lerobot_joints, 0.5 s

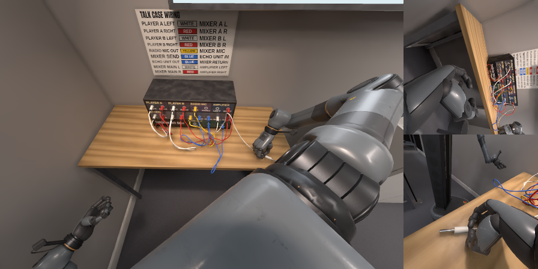R joints 2 97 -67 77 -31 66 55, 208 -516 798, -37 -1 -93, 18 98 -8, 0, tips 17 35 106, 24 50 108, 6 44 71, -13 40 62. L joints -1 53 -47 76 -9 54 158, 424 200 825, -11 -98 19, -85 19 49, 12, tips 17 -26 108, 26 -66 109, 6 -44 75, -13 -40 67. Torso joints 696. Base. Head -35 52. Camera 111 -43 1443, 50 -36 -79, -58 -82 0
{"right_j1.pos": 2.2, "right_j2.pos": 97.2, "right_j3.pos": -66.9, "right_j4.pos": 77.2, "right_j5.pos": -30.7, "right_j6.pos": 66.4, "right_j7.pos": 54.7, "right_grip.pos": 0, "right_thumb_x.pos": 16.8, "right_thumb_y.pos": 35.3, "right_thumb_z.pos": 106.4, "right_index_x.pos": 24.2, "right_index_y.pos": 50.4, "right_index_z.pos": 108.3, "right_middle_x.pos": 5.6, "right_middle_y.pos": 44.0, "right_middle_z.pos": 70.5, "right_ring_x.pos": -13.2, "right_ring_y.pos": 40.4, "right_ring_z.pos": 62.1, "left_j1.pos": -1.1, "left_j2.pos": 53.5, "left_j3.pos": -47.1, "left_j4.pos": 76.3, "left_j5.pos": -8.9, "left_j6.pos": 54.4, "left_j7.pos": 157.6, "left_grip.pos": 13, "left_thumb_x.pos": 17.4, "left_thumb_y.pos": -26.2, "left_thumb_z.pos": 107.6, "left_index_x.pos": 25.7, "left_index_y.pos": -66.0, "left_index_z.pos": 108.7, "left_middle_x.pos": 5.6, "left_middle_y.pos": -43.7, "left_middle_z.pos": 75.0, "left_ring_x.pos": -13.1, "left_ring_y.pos": -40.4, "left_ring_z.pos": 66.7, "t1.pos": 695.6, "forward.pos": 0.0, "left.pos": 0.0, "turn_left.pos": 0.0, "pan.pos": -35.3, "tilt.pos": 52.1}

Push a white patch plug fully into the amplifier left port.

{"right_j1.pos": 1.7, "right_j2.pos": 102.1, "right_j3.pos": -66.0, "right_j4.pos": 81.7, "right_j5.pos": -30.0, "right_j6.pos": 67.0, "right_j7.pos": 54.7, "right_grip.pos": 0, "right_thumb_x.pos": 18.8, "right_thumb_y.pos": 45.0, "right_thumb_z.pos": 103.2, "right_index_x.pos": 23.4, "right_index_y.pos": 40.9, "right_index_z.pos": 101.9, "right_middle_x.pos": 5.6, "right_middle_y.pos": 44.0, "right_middle_z.pos": 64.9, "right_ring_x.pos": -13.2, "right_ring_y.pos": 41.3, "right_ring_z.pos": 57.3, "left_j1.pos": -1.1, "left_j2.pos": 53.5, "left_j3.pos": -47.1, "left_j4.pos": 76.2, "left_j5.pos": -8.9, "left_j6.pos": 54.5, "left_j7.pos": 157.6, "left_grip.pos": 13, "left_thumb_x.pos": 17.4, "left_thumb_y.pos": -26.0, "left_thumb_z.pos": 107.2, "left_index_x.pos": 26.2, "left_index_y.pos": -66.8, "left_index_z.pos": 108.7, "left_middle_x.pos": 5.6, "left_middle_y.pos": -43.7, "left_middle_z.pos": 75.0, "left_ring_x.pos": -13.1, "left_ring_y.pos": -40.4, "left_ring_z.pos": 66.6, "t1.pos": 695.6, "forward.pos": 0.0, "left.pos": 0.0, "turn_left.pos": 0.0, "pan.pos": -35.3, "tilt.pos": 52.1}
